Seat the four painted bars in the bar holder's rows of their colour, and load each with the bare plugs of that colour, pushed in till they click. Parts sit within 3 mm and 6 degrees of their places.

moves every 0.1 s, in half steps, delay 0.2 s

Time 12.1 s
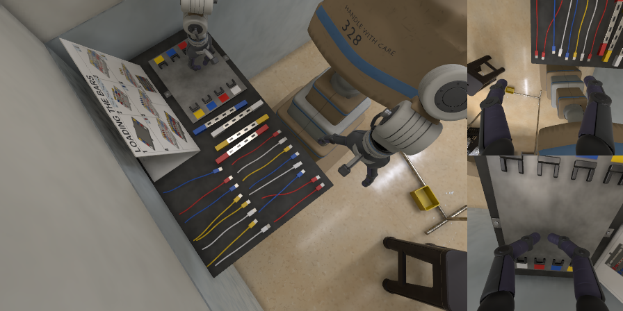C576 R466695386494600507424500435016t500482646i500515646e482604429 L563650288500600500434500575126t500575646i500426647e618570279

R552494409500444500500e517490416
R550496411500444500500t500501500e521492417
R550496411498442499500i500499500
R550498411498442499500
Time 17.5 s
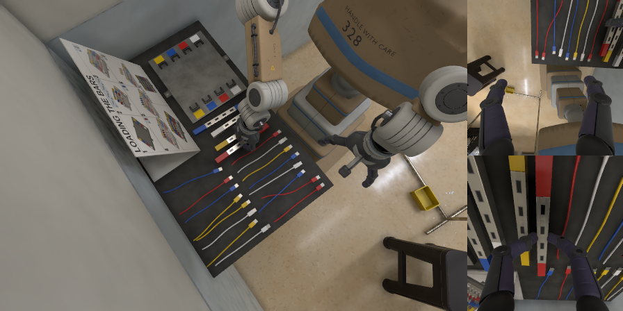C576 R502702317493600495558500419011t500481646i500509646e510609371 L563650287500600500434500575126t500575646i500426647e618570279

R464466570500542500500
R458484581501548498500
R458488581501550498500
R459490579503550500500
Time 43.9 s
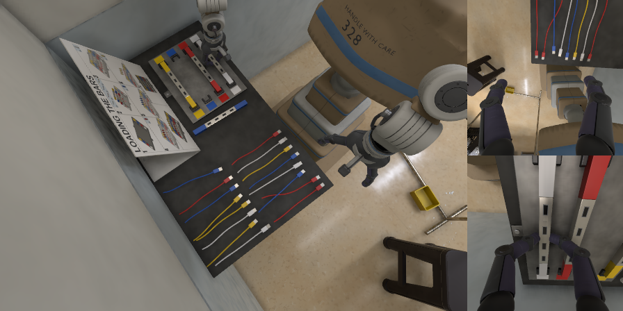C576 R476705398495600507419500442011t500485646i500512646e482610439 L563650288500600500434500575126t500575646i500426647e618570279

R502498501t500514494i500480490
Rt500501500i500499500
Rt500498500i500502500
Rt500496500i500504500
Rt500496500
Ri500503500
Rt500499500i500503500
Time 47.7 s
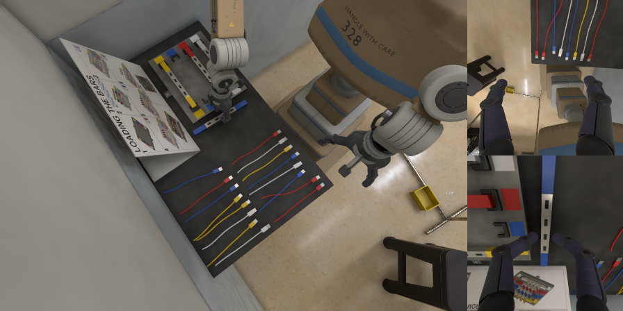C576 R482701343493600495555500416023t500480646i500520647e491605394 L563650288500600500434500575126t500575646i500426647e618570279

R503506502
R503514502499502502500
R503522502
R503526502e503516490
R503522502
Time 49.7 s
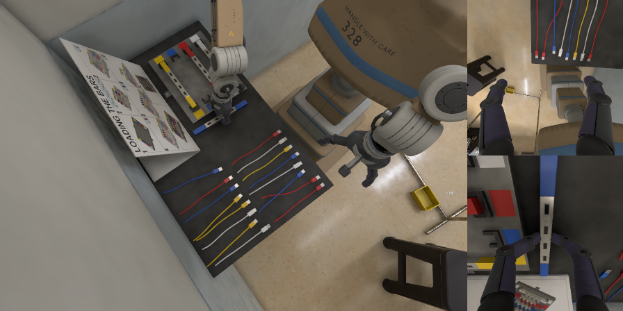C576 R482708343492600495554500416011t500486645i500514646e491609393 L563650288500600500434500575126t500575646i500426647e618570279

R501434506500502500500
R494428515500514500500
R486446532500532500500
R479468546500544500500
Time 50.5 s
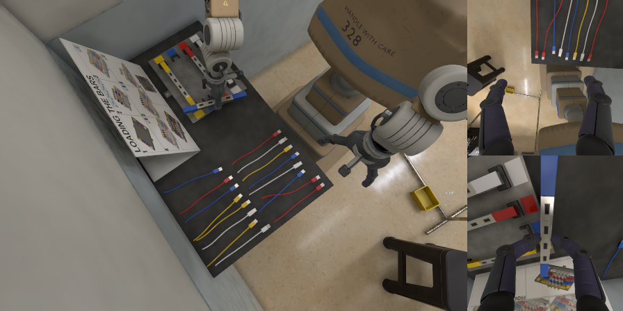C576 R477694352491600497524499403011t500487645i500515646e488601403 L563650288500600500434500575126t500575646i500426647e618570279

R472492549501550498500
R471494546501550498500
R470496545500550500500
R468496544500550500500
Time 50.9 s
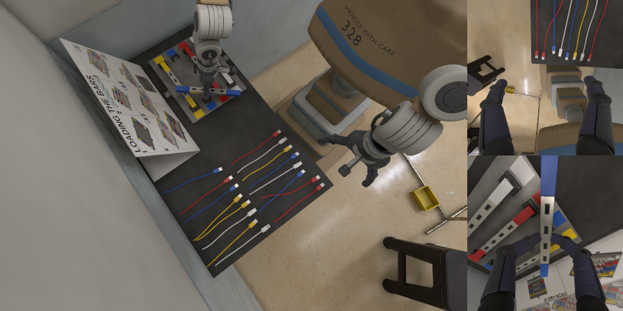C576 R470693364492600501483500401011t500487645i500515646e485602412 L563650288500600500434500575126t500575646i500426647e618570279

R468496544502548501500
R468494541502550501500
R468496541500550500500
R468498541500548500500e497506515
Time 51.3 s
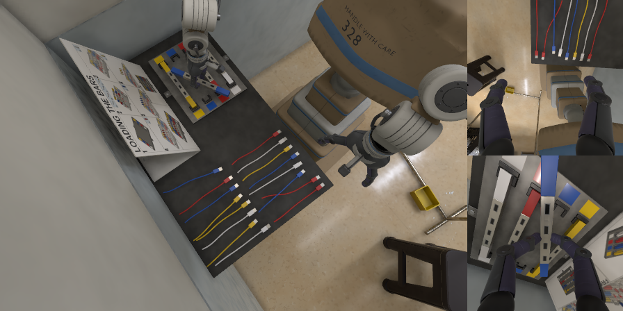C576 R464694372492600504453500412011t500487645i500515646e483603416 L563650288500600500434500575126t500575646i500426647e618570279

R467500542502548501500e497506510
R471510533500542503500e496514505
R481530523499530502500e496524499
R491536513500516500500
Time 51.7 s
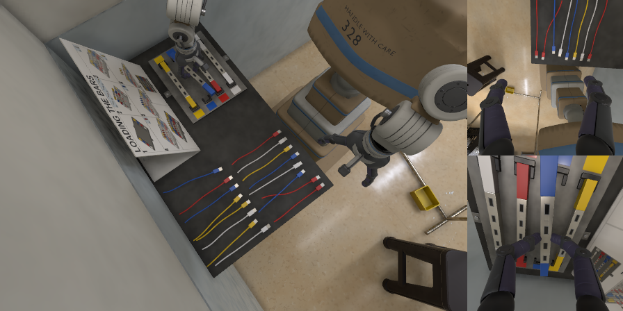C576 R456695381494600506425500434011t500487645i500515646e482605421 L563650288500600500434500575126t500575646i500426647e618570279

R498526506
R504510501
R506500499
hold
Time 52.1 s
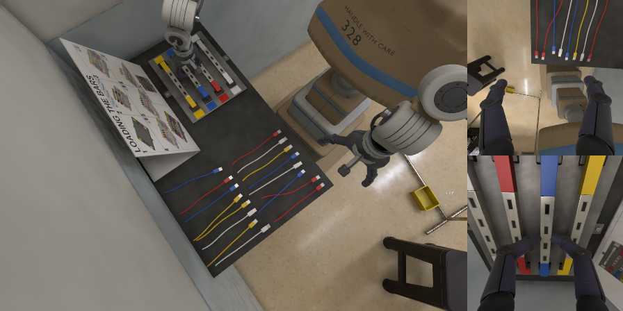C576 R454702383495600507418500442011t500487645i500515646e481610421 L563650288500600500434500575126t500575646i500426647e618570279

hold
hold
hold
hold
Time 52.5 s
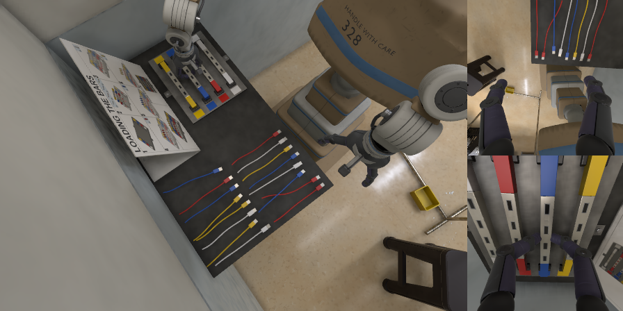C576 R454703383495600507418500442011t500487645i500515646e481610421 L563650288500600500434500575126t500575646i500426647e618570279

hold
R504494498
R504498495
R502502497
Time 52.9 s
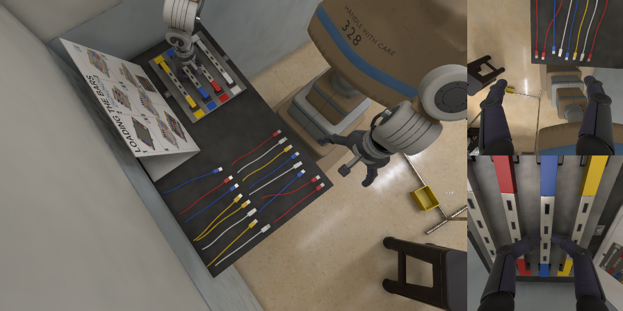C576 R454702383495600507418500442011t500487645i500515646e481610421 L563650288500600500434500575126t500575646i500426647e618570279

R503506500
R504506501
R504502501
R504500501
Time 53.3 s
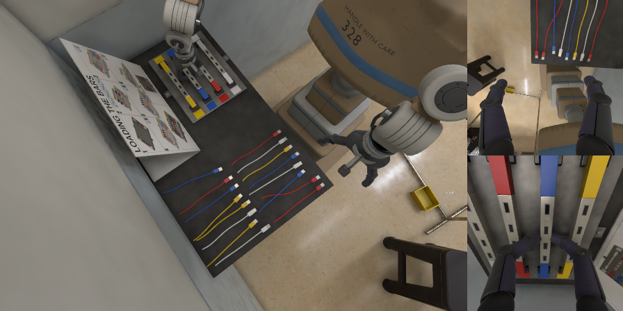C576 R454705382495600507418500442011t500487645i500515646e481611420 L563650288500600500434500575126t500575646i500426647e618570279

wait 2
R504494501
R504488501
R503482500
R503478500
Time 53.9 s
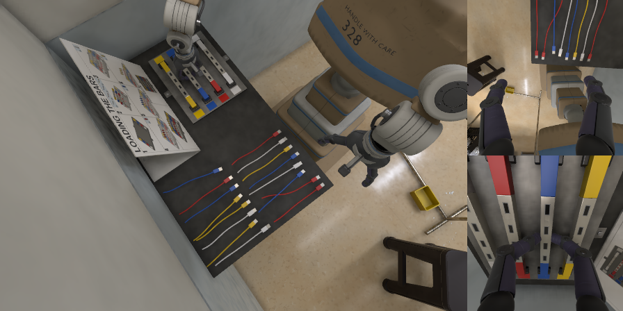C576 R454704382495600507418500442011t500487645i500515646e481611420 L563650288500600500434500575126t500575646i500426647e617570279

hold
hold
hold
R503496500
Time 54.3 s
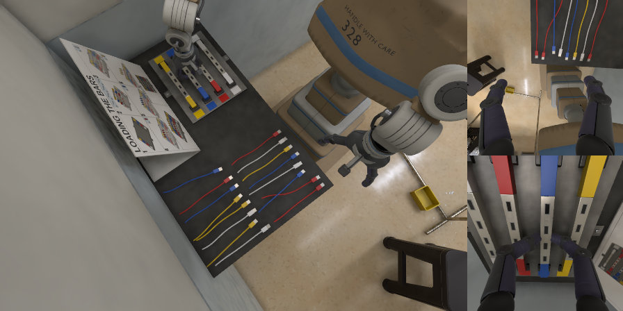C576 R454702382495600507418500442011t500487645i500515646e481610421 L563650288500600500434500575126t500575646i500426647e618570279

R504498501
R504502501
R504506501
R503506500
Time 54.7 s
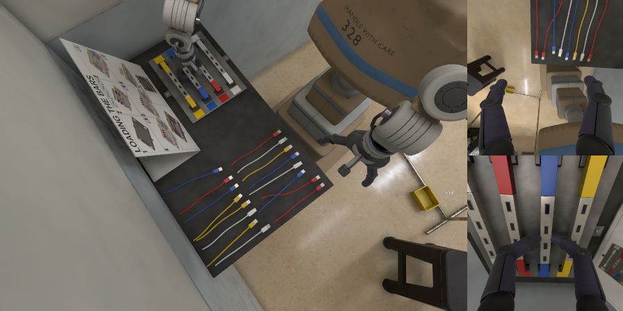C576 R454703382495600507418500442011t500487645i500515646e481611420 L563650288500600500434500575126t500575646i500426647e618570279

R503502500
R503500500
hold
hold
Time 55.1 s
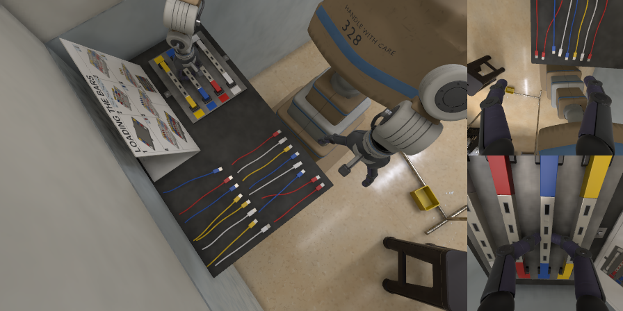C576 R454705382495600507418500442011t500487645i500515646e481612420 L563650288500600500434500575126t500575646i500426647e618570279

R503494500
R503488500
R504482501
R504478501
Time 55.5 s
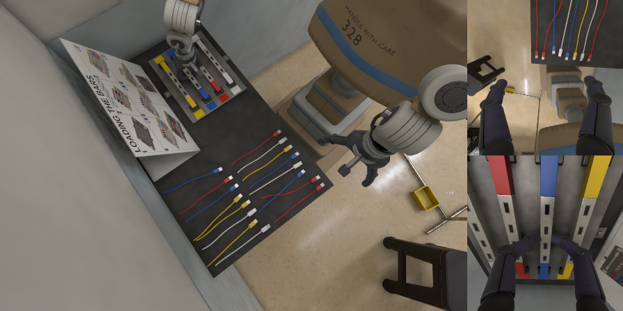C576 R454704382495600507418500442011t500487645i500515646e481612420 L563650288500600500434500575126t500575646i500426647e617570279

hold
hold
hold
R502496501
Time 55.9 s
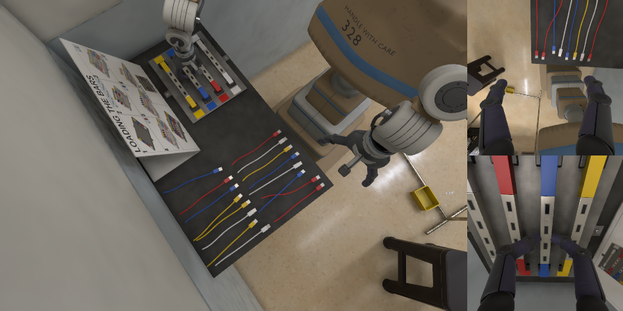C576 R454702382495600507418500442011t500487645i500515646e481610421 L563650288500600500434500575126t500575646i500426647e618570279

R503498502
R503504502
R504508501
R503506500
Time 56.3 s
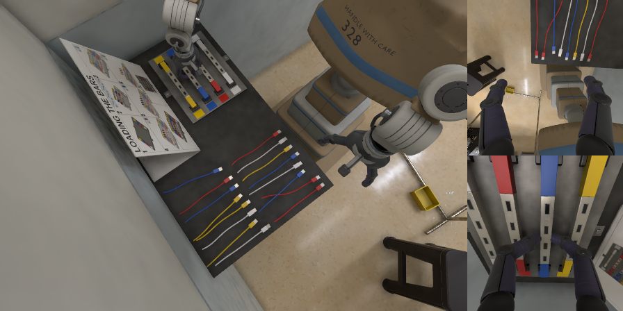C576 R454704383495600507418500442011t500487645i500515646e481611421 L563650288500600500434500575126t500575646i500426647e618570279

R503502500
hold
hold
R504498501t500513495i500479491
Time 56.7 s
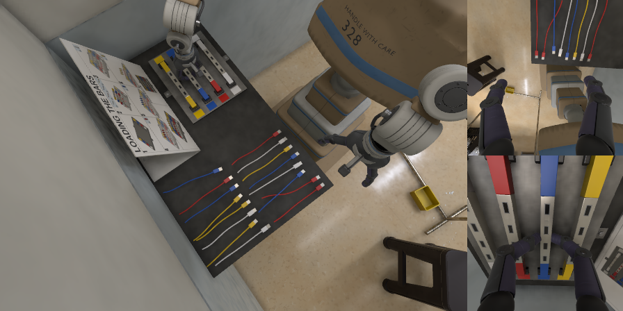C576 R454705383495600507418500442011t500487645i500515646e481612420 L563650288500600500434500575126t500575646i500426647e618570279

Rt500499500i500499500
Rt500498500i500502500
Rt500496500i500504500
hold
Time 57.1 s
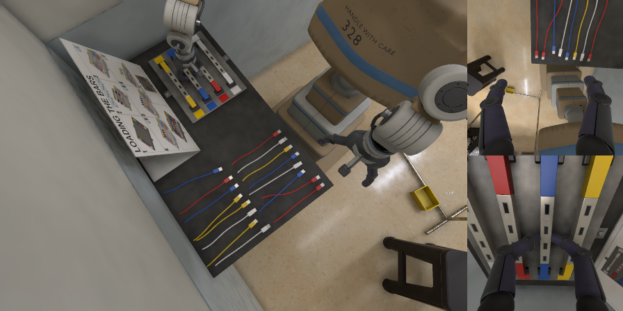C576 R454705383495600507418500442014t500485646i500516647e481612420 L563650288500600500434500575126t500575646i500426647e618570279

R502498501
Rt500499500
Rt500498500
R504488501
R504474501i500501500
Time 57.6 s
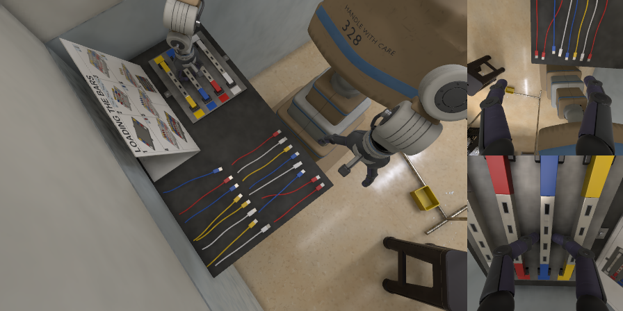C576 R454705383495600507418500442020t500482646i500519646e481612420 L563650288500600500434500575126t500575646i500426647e618570279

R503464500t500499500
R503462500
R504470501
R503482500
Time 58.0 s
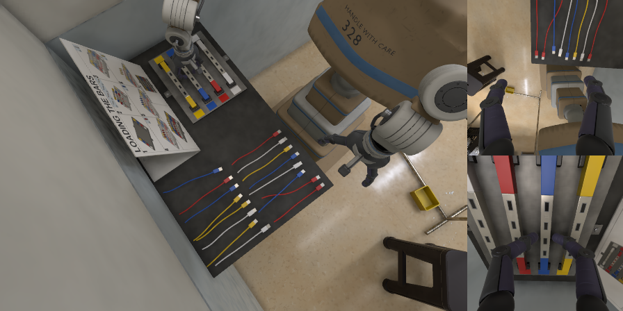C576 R454701383495600507418500442023t500480646i500520647e481610421 L563650288500600500434500575126t500575646i500426647e618570279

hold
hold
hold
R504494501 L503494500
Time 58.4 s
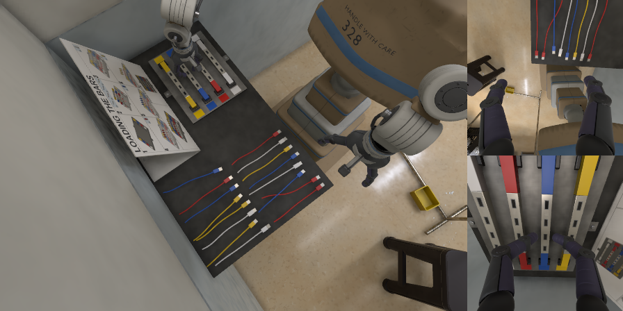C576 R454698383495600507418500442023t500480646i500520647e481608421 L563650288500600500434500575126t500575646i500426647e618570279

R504480501e498502499 L503482500e494496495
R502464501499500502500e498498503 L504466501e490486490
R502450501e499490502 L504452501e491474491
R504444501e501478496 L504444501e491468496
R504448501e501468491 L503448500e491468499
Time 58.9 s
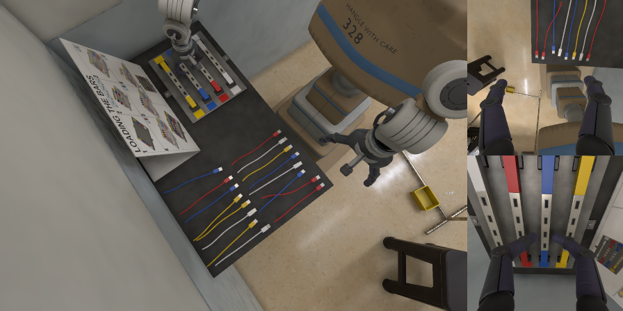C576 R454694383495600506418499442023t500480646i500520647e481608423 L563647288500600500434500575126t500575646i500426647e617568278

R504454501e501462491 L503456500e491470499
R503460500e503464490 L503462502e491472496
R503456500e501460491 L504458501e491470496
R504456501e501460491 L503458500e491470496
